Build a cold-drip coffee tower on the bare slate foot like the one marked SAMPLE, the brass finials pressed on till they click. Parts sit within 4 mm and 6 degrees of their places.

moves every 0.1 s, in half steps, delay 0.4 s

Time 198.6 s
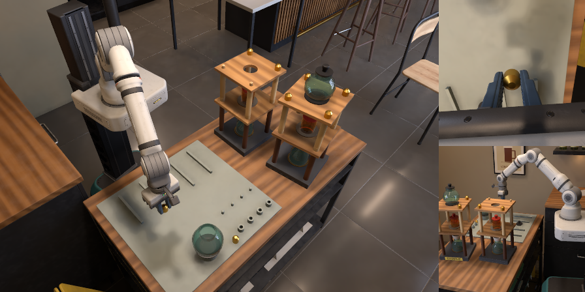C547 R458733399500600500427500431023e424623466

R534444587
R534446587
R534446587
R534448587
R534448587
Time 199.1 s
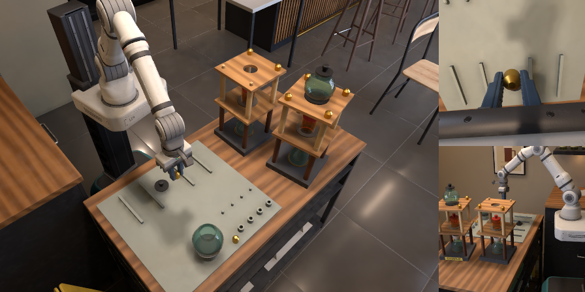C547 R466719420500600500427500431023e424607484

R534446587
R534446587
R534448587
R534450587
R533450589
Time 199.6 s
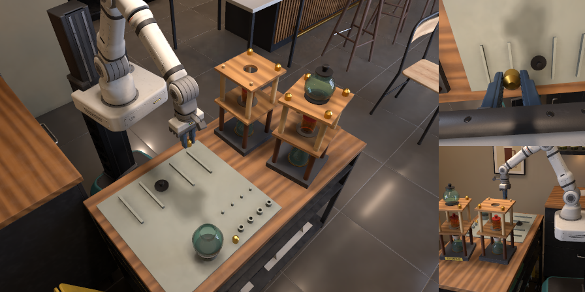C547 R476704447500600500427500431023e421597502

R533448589
R536448588
R536450588
R536450588
R534448587
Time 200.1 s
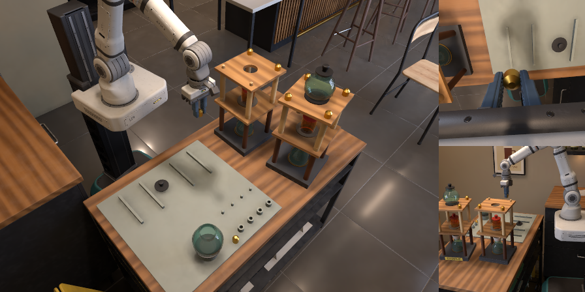C547 R485690471500600500427500431023e416591517

R536450588
R535452590
R534452587
R533452585
R529458575
